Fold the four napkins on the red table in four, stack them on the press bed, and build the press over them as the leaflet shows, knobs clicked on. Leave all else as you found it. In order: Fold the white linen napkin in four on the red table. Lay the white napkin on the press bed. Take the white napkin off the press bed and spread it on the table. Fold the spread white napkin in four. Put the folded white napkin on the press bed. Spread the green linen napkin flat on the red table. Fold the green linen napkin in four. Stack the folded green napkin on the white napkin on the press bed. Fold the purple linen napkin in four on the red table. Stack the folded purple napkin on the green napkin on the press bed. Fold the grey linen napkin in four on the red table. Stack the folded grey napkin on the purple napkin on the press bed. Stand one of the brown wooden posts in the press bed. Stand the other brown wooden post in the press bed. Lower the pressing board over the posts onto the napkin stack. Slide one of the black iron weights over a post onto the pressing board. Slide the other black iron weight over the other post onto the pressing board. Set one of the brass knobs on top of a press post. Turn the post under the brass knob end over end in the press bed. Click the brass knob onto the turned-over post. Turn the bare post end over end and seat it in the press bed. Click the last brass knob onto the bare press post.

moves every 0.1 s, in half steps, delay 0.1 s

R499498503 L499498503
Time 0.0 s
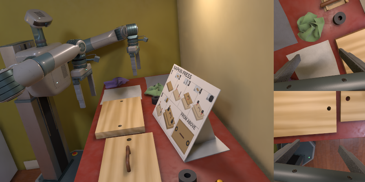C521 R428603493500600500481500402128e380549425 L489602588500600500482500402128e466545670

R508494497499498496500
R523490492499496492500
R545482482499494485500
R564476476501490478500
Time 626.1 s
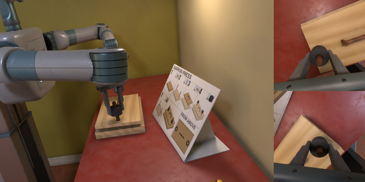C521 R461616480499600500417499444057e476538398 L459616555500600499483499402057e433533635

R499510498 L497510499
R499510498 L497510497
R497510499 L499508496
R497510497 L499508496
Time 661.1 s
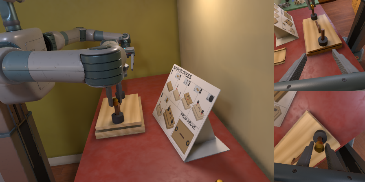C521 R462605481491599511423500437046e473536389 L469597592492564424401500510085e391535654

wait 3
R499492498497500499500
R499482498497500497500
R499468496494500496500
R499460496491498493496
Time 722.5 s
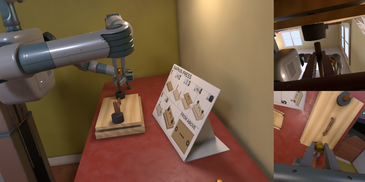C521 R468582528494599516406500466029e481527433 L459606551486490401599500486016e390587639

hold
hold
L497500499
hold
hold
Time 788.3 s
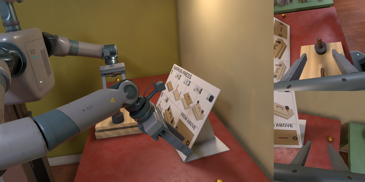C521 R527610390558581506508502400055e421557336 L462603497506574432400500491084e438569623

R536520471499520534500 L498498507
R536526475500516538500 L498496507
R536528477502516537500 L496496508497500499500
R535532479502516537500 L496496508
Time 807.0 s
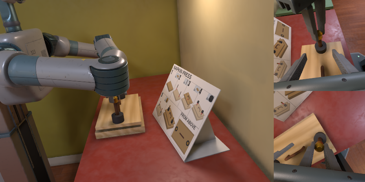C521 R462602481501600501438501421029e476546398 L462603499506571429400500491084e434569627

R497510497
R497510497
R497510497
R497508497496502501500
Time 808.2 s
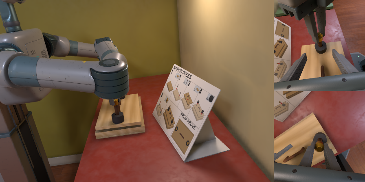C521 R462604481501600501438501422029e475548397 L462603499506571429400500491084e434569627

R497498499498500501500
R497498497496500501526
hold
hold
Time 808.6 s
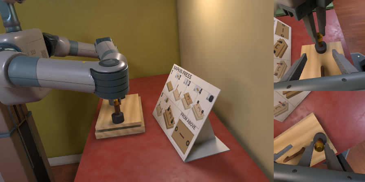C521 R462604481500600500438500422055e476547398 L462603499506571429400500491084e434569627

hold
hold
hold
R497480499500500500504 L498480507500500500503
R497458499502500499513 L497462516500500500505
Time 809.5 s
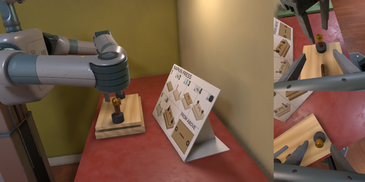C521 R462594481500600501438501421073e476538398 L462594505506571430400500491090e431561632

R504452480499476496500 L498456573503504501500
R504460469498470494504 L500462580503504501500
R508466455496466495500e486460458 L501468589503504501500
R508468444496466495504e479448444 L503470594504504501500
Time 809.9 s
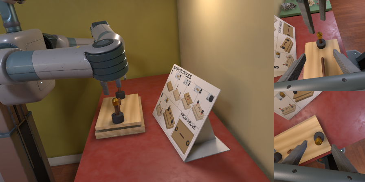C521 R463586477503600500450502414080e475532394 L462586518505572430400500493090e422554640

R509472435496466495500e473454433 L502474599
R511476428498466494504 L501476601504504501500
R511482427498466494500 L501482601
R511484427496466495500 L503484601504504501500
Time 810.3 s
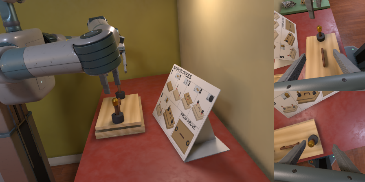C521 R465582467506600499468501405088e470525383 L463582534504573432400500495090e409548647

R510490431496466495500 L502490599
R509494433498466494500 L502494599504504501500
R510496437499464492500 L502498597504504501500
R509498440501464489503 L500498593506504500500
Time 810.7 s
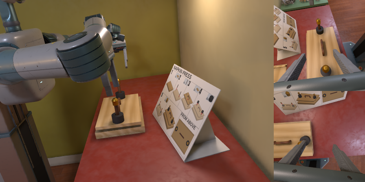C521 R467580456509600500487501401088e464526371 L464581551502574433400500497090e398544652

R510498442501462489500 L500498591506504498500
R510498442501462489500 L500500591506504498500
R510498442501462489500 L500500591504504501500
R507498440502464489500 L500500591504504501500
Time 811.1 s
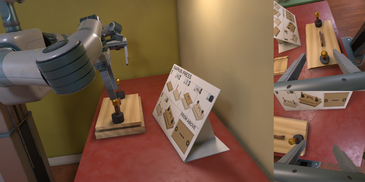C521 R469580447515599503509501400091e456528360 L464581567501576435400500499090e390541654

R507498440502464489500 L500498591504504501500
R507498440502464489500 L499498589506504500500
R506498445501464489500 L500498585506504500500
R506498449501468489500 L499500577506504500500
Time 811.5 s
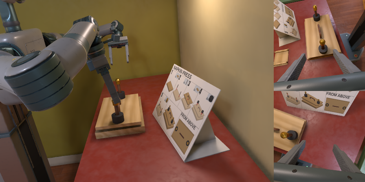C521 R471580437520598508530502405091e445531348 L464581582499577437400500501090e385539655

R505500458501474491500 L498500562
R503498467500480494500 L497500547
R501498478 L497498528502502499500
R499498490499494498500
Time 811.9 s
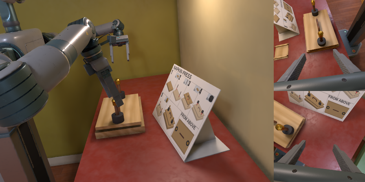C521 R472580430523597511544500410091e437532342 L464581592498579438400500503090e383538655

hold
hold
hold
L497498499
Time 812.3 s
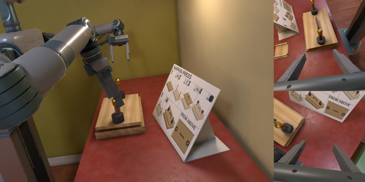C521 R472580430523597511545500411091e436532342 L464581593498579438400500504090e383538655

hold
hold
L499498498
hold
L499498496
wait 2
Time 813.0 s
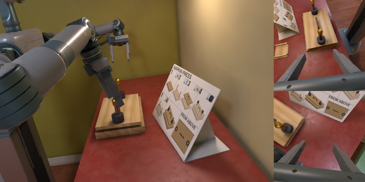C521 R472580430523597511545500411091e436532342 L464581593498579438400500504090e384538655

hold
hold
hold
hold
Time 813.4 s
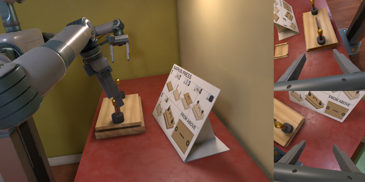C521 R472580430523597511545500411091e436532342 L464581593498579438400500504090e384538655

hold
hold
hold
hold
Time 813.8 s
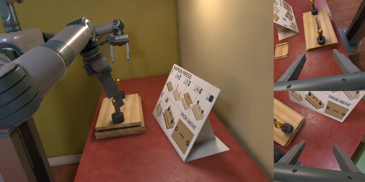C521 R472580430523597511545500411091e436532342 L464581593498579438400500504090e384538655

done
